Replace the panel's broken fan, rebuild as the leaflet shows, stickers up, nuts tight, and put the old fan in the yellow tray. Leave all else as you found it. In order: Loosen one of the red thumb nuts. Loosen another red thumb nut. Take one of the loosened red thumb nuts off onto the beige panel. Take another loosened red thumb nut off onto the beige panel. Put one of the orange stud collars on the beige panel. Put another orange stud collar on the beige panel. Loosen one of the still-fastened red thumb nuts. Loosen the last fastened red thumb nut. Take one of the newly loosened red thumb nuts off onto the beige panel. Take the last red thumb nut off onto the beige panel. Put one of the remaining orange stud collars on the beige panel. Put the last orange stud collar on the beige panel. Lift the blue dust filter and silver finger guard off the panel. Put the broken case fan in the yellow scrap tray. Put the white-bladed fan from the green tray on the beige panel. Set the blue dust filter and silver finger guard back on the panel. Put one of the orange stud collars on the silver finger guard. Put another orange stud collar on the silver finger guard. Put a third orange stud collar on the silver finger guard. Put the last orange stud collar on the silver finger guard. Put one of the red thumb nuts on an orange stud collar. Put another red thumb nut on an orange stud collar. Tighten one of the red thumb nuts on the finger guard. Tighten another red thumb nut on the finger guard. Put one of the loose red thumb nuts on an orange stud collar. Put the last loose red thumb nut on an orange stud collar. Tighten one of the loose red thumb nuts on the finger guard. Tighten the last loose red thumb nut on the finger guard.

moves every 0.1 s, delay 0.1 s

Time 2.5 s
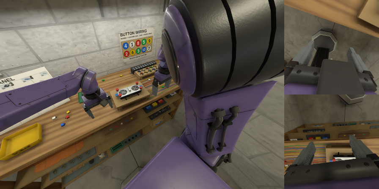C547 R529598352500600500422500437094e519508277 L447611325500600500578500563094e413542249

hold
B500500497
B501500490
B502500479
R501500500 B502500467
L502500501 B503500457
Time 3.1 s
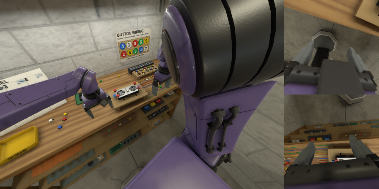C546 R529598353500600500422500437094e519508277 L447611325500600500578500563094e413542248

R502500500 B504500448
R502500500 B504500440
B504500433
B505500427
L501500500 B506500423
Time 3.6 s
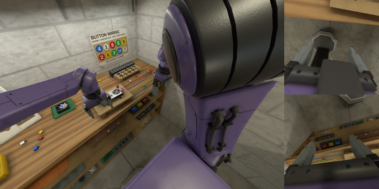C547 R530598352500600500422500437094e518508277 L448611325500600500578500563094e412542247

R501500500 L501500501 B506500420
B506500418
B506499418
B506499419
B505499422
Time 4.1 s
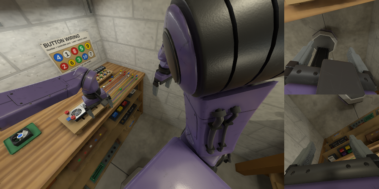C547 R530598352500600500422500437094e519508276 L448611325500600500578500563094e413542250

B505499427
B505500433
B504500440
R499500500 L499500499 B503500448
B503500457
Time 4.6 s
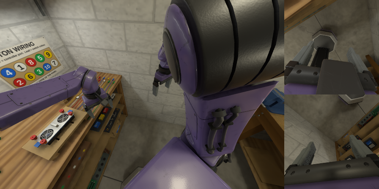C547 R530598352500600500422500437094e519508276 L448611325500600500578500563094e413542247

R499500499 B503500467
B502500478
L498500499 B501500489
R498499500 B504500497
B515500500
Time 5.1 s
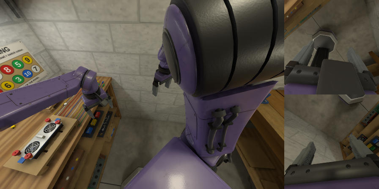C547 R529598352500600500422500437094e519508277 L447610325500600500578500563094e412542250

B530500501
B543500501
B553500501
B559500500
B561500500
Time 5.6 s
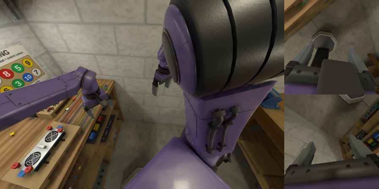C547 R529598352500600500422500437094e520508276 L447611325500600500578500563094e413542249

B558500500
B551500500
B541500500
B528500501
hold
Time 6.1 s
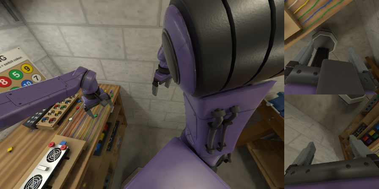C547 R530598352500600500422500437094e520508275 L448611324500600499578500563094e414542248

B503500506
B501500518
R501499497 B502500534
R496501501 L496501501 B502500547
B504500558
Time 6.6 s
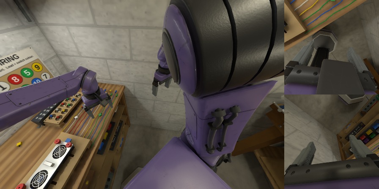C546 R529598353499600500422500437094e519508277 L447610325500600500578500563094e412542251

R497500500 B505500567
L499499498 B505500573
R500499499 B505500576
B505500576
B505500573
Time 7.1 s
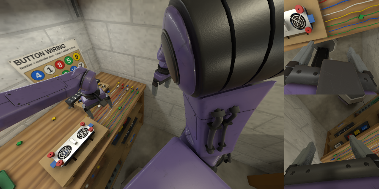C546 R529598353500600500422500437094e521508276 L447610325500600500578500563094e413542252

B505500567
B505500558
B504500547
B502500534
R502500499 L502500500 B501500520
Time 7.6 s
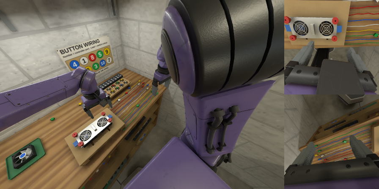C547 R529598353500600500422500437094e520508277 L447611325500600500578500563094e413542250

hold
R503500500 L503500501
hold
hold
hold
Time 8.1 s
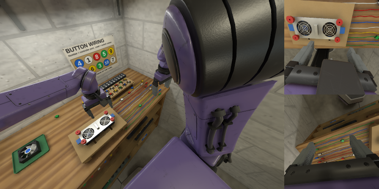C547 R529598353500600500422500437094e519508277 L447611325500600500578500563094e412542249

hold
hold
L502501500500501499500
L504503501501502497500
L508505502503503495500
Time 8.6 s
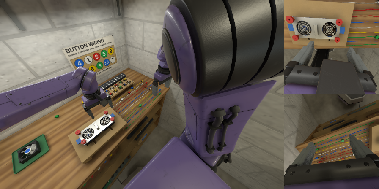C547 R529598353500600500422500437094e519508277 L448611325501600500578500563094e413542249

L512507503504504492500e492505497
L516508504506505489500e491506497
L519509505508506487500e488508496
L522509508510507485500e485512494
L522506512513507485500e484514494
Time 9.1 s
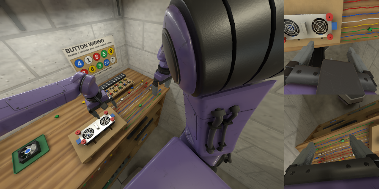C547 R529598353500600500422500437094e519508277 L454614327516598508581483556094e409545249

L521503517518508485500e483516493
L517498524523508487500e482516492
L511492532529509490500e482517491
L504484540535511495500
L498474546543513501500
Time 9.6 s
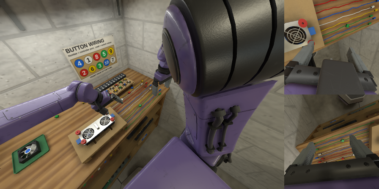C547 R529598353500600500422500437094e519508277 L462613339538584539581450529094e401553245

L493462551550515508500
L492448550556518514500e487513491
L493436543560521519500e487515491
L499427531564523524500
L507424514565526528500
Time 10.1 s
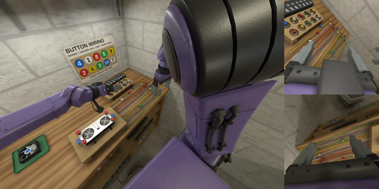C547 R529598353500600500422500437094e519508277 L459594358542546578589465472094e396558242

L517427494565529532500
L525438475564532535500e489515490
L531456458562534537500e489519491
L532479445558535540500e490518491
L529503437554536542500e491516491
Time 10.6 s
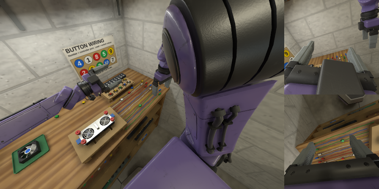C547 R529598353500600500422500437094e519508277 L469567350572496570560555442094e391563238

L521527433549537544500e492513491
L510547434545538547500e493513492
L495563440539537548500e494512493
L479574448534536549500e494510491
L462579457528534550500e495508492
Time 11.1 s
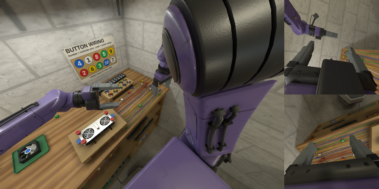C547 R529598353500600500422500437094e519508277 L474583322595522523479597490094e388569234

L448578465524532550500e496508494
L436572474519528548500e496508494
L428564481515525546500e496506493
L424553487511522544500e497507495
L424541491508519542500e497505494
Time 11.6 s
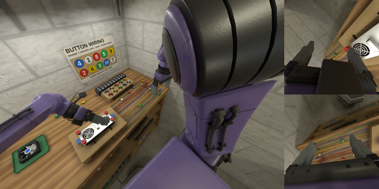C547 R529598353500600500422500437094e519508277 L446616308557582502426551544094e385573229

L427530494505516538500e498505497
L433521496503513534500e498504496
L441514497502510529500e498502496
L451508498501508524500e498503497
L462503498501506519500e499501499
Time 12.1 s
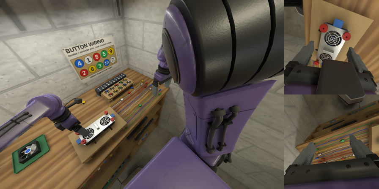C547 R529598353500600500422500437094e519508277 L420626306515599500421512560094e384576227

L474501499500504513500
L486500500500502508500
L494500500
hold
hold
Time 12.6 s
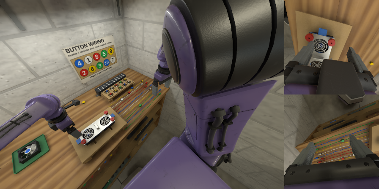C547 R529598353500600500422500437094e519508277 L411627306500600500423500564094e384575226

hold
R499501499499501500500
R497503499499503499500e500500503
R493506498498505497500e501500505
R490509497497507496500e501500507
R486512496496509495500e501501510
R483514495495511494500e502501512
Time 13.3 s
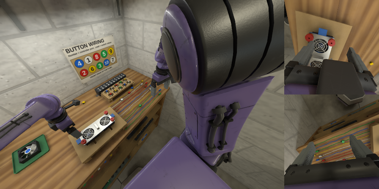C547 R527600352503600498419501441094e519508278 L411627306500600500423500564094e384575227

R480516494495513493500e502501515
R477518493496515492500e503501516
R474519492497516491500e503501517
R469519491499517491500e503502518
R466518489501518491500e504502519
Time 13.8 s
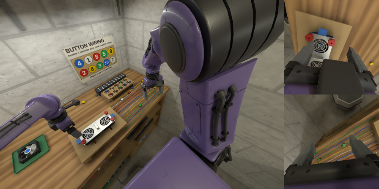C547 R518607349513599489409507459094e520509284 L411627306500600500423500564094e384575226

R463517488503519492500e504502520
R460516487504520493500e505503521
R457514486506521494500e505504521 L500500500
R455511485507521496500e506504521
R453508484508522498500e506504520
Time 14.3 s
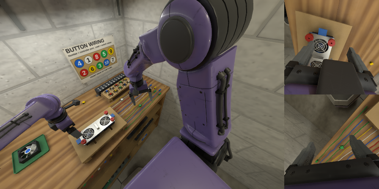C547 R501615344522597488403521488094e521510293 L411627306500600500423500564094e384575227

R452505483509522500500e507505520
R452502482509522502500e507505519
R453498482509522504500e507505518
R454494482508522506500e507504517
R457492483507521508500e507505516
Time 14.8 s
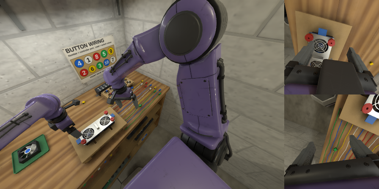C547 R480617336520598494405521523094e524512302 L411627306500600500423500564094e384575227

R460490484506520508500e507505514
R464489485505519508500e506505513
R468488487504517508500e506504512
R473488489502515508500e505503510
R479490491501512507500e504503508
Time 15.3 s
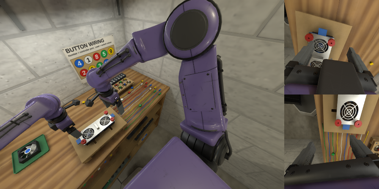C547 R462613330508600499415507553094e526514308 L411627306500600500423500564094e384575227

R484491493501509505500e503503506
R489494496501506503500e502502504
R494497497
R498499499500501501500
hold
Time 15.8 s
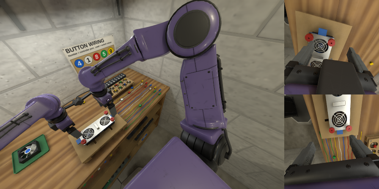C547 R455609327501600500423500564094e527515310 L411627306500600500423500564094e384575227

hold
R501509500
R500519500
R500532500
R500537500e485511508
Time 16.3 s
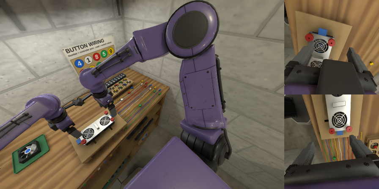C547 R455612327500600500423500564094e526516311 L411627306500600500423500564094e384575227

R500535500e486511508
R500527500e489509507
R501517500
R501510500
hold
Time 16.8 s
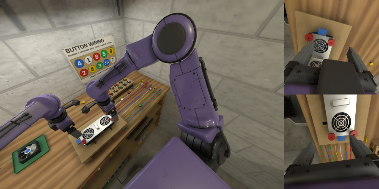C547 R455626327500600500423500564094e520520314 L411627306500600500423500564094e384575226

hold
hold
R499512500500500500460 L500513500500500500460
R499524500500500500460 L500524500500500500460
R499528500500500500460 L500528500500500500460
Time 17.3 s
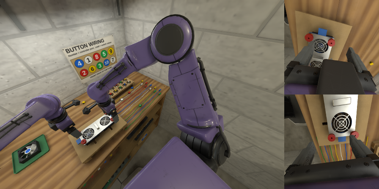C547 R455628327500600500423500564088e519521314 L411628306500600500423500564076e384576227

R499522500500500500478 L499522500e500516498
R500513500 L500514500e500512498
R501507500 L501508499e500507499
R500503499 L501503500
hold
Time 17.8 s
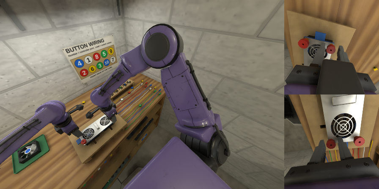C547 R454637327500600500423500564036e515524315 L411637306500600500423500564036e384581226

hold
R500500500500500500464 L500500500500500500464
hold
hold
hold
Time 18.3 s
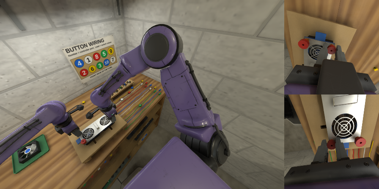C547 R454637327500600500423500564024e515525315 L411637306500600500423500564024e384581226

R500500500500497500500 L500500500500496500500
R500500500500477500500e508505512 L500500500500477500500
R500500500500455501500 L500500500500455500500
R500499500500439501500e518515528 L500500500500439500500e499486500
R500499500499434500500 L500500500500434500500
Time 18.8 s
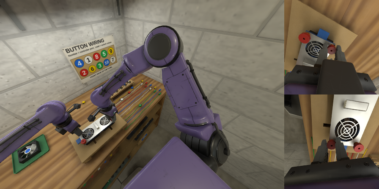C547 R454637327500600500406500534024e516526319 L411637306500600500406500535024e384579227

R500499500499434500500e518520528 L500500500500433500500e500485500
R500499500499434500500 L500500500500433500500
R499499500499434500500e516523525 L501500500500433500500e501485501
R499499500499433500500 L501500500500433500500
R499499500499433500500e513525521 L501500500500434500500e502485501
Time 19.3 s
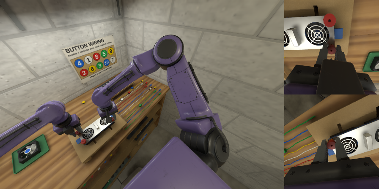C547 R455637327500600500430500429024e525537332 L410637306500600500430500429024e384571227

R499499499500433500500 L501500500500434500500
R499499499500434500500e511524517 L501500500500433500500e503484502
R499499499499434500500 L501500500500433500500
R499499499499434500500 L501500500500433500500e504483502
R499499498499433500500 L501500500500434500500
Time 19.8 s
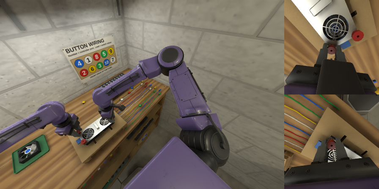C547 R455637327500600500515500401024e529545338 L410637306500600500516500401024e385565228

R499499498499433500500e507523510 L501500500500433500500e505483503
R499499498499433500500 L501500500500433500500
R499499498499433500500e506523509 L501500500500433500500e508482504
R499499498499433500500 L501500500500434500500
R499499498499433500500e504521506 L501500500500434500500e510481506
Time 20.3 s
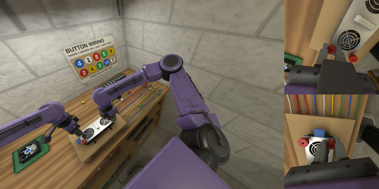C547 R455637327500600501593500463024e532555343 L411637306500600500593500464024e388556229

R499499498499433500500 L501500500500434500500
R499499498499433499500e503520505 L501500500500433500500e512481506
R500499498500433499500 L501500500500433500500
R500499498500434499500e502519504 L501500500500433500500e514481507
R500499498500434500500 L500500500500433500500
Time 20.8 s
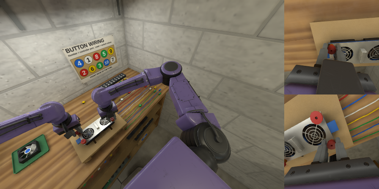C547 R454637327500600500572500570024e535565345 L411637306500600500572500570024e395545232

R500499498500433500500 L500500500500434500500e517481508
R500499498500437499500 L500500500500437500500
R500499499500456499500 L500500500500456500500
R500499499500478500500
hold
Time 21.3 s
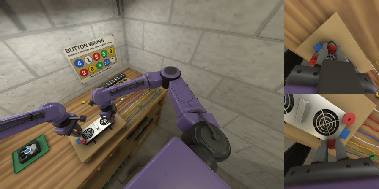C547 R454637327500600500501500600024e535571346 L411637306500600500500500600024e401538235

hold
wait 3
R500499499500500500512 L500500500500500500512
hold
hold
hold
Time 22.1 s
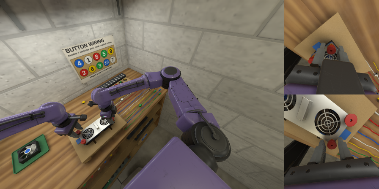C547 R454637327500600500500500600036e535570346 L411637306500600500500500600036e401538235

R500500500500513500500e500500500 L500500500500512500500e494505498
R500500500500535500500 L500500500500535500500
R500500500500554500500e498489499 L500500500500554500500e482518493
R500500500500564500500 L500500500500564500500
R500500500500566500500 L500500499500566500500e482523492
